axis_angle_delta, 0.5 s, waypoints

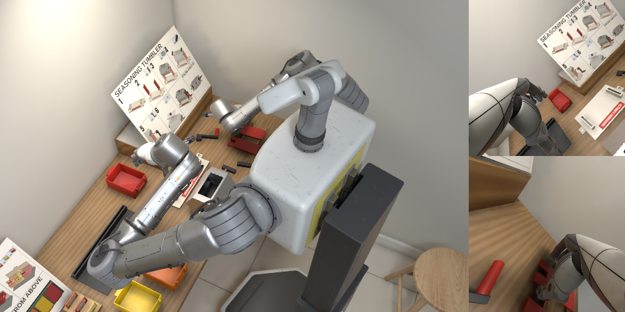R 556 -388 18, -20 -6 -98, 29 -96 0, 29, tips 13 18 134, 16 78 135, 7 47 72, -11 44 64. L 515 94 283, 0 0 -100, -100 0 0, 104, tips 9 10 133, 25 -112 135, 6 -113 135, -11 -113 131. Base. Camera -232 614 1499, 38 -47 -80, -78 -63 0

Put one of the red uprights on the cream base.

right position: 0.4 2.9 4.7; rotation: 0.73 -0.40 0.55 14.3; gripper: 1.4; thumb: 0.1 1.9 -0.3; index: 0.2 -1.7 -0.4; middle: 0.0 0.1 -0.4; ring: 0.0 0.2 -0.4
left position: 0.0 0.0 0.0
base: 0.0 0.0 0.0
